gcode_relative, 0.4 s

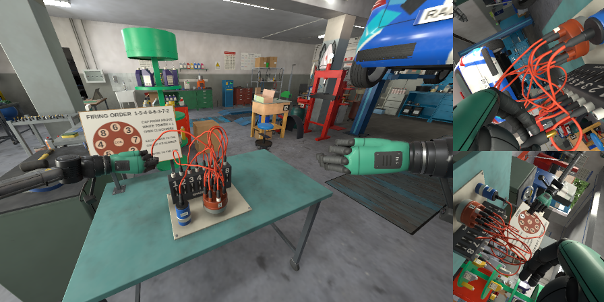R 484 -275 1185, 93 15 -33, -18 98 -5, 24, tips 15 27 124, 23 66 126, 6 67 125, -10 40 66, -21 39 60. L 643 290 1084, 95 -18 -27, 19 98 1, 9, tips 14 -34 124, 23 -57 125, 5 -58 125, -10 -42 56, -22 -42 51. Base. Head 0 22. Camera 127 0 1381, 90 0 -44, 0 -100 0

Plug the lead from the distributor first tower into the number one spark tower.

T1 G91 G1 X0.0 Y0.0 Z0.0 A0.0 B0.0 C0.0 S24.4
T2 G91 G1 X58.9 Y-28.1 Z-49.2 A-0.7 B-2.8 C0.9 S0.0
